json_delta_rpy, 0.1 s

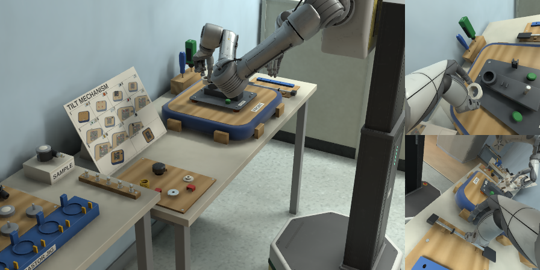R 466 -337 96, 0 1 -100, 0 100 1, 28, tips 15 29 134, 26 72 135, 6 73 135, -11 43 71. L 622 41 176, -14 6 -99, -84 52 15, 21, tips 14 -24 134, 17 -74 135, 7 -49 68, -11 -47 60. Base. Camera -458 1999 1116, 43 -77 -48, -87 -49 0

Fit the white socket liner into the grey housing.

{"left": {"position": {"x": -0.1, "y": -17.2, "z": 1.6}, "rotation": {"roll": 0.0, "pitch": 0.3, "yaw": -1.1}, "grip": 0.06}}
